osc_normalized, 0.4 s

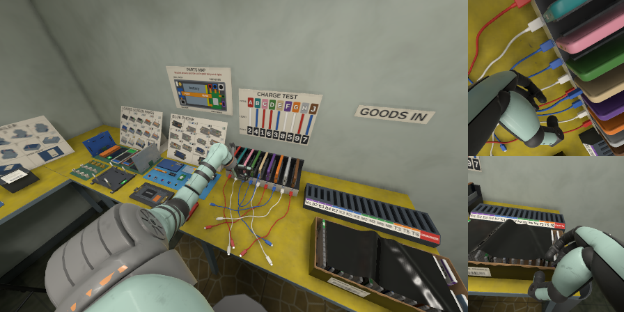R 381 -285 1014, 2 57 -82, 100 -3 0, 14, tips 14 21 91, 14 58 92, 6 37 62. L 519 381 929, 60 -75 -29, 17 -23 96, 14, tips 14 -21 91, 14 -58 91, 6 -37 61. Base. Head 43 35. Camera 85 60 1462, 56 56 -61, 69 -73 -4

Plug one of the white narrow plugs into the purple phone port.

[-0.002, 0.000, 0.002, 0.000, 0.000, 0.000, 0.66, 0.000, 0.000, 0.000, 0.000, 0.000, 0.000, 0.000, 0.000, 0.000, -0.078, -0.045, 0.140, 0.278, -0.038, -0.360, 0.64, 0.000, 0.000, 0.000, 0.000, 0.000, 0.000, 0.000, 0.000, 0.000, 0.000, 0.000, 0.000, 0.000, 0.000]
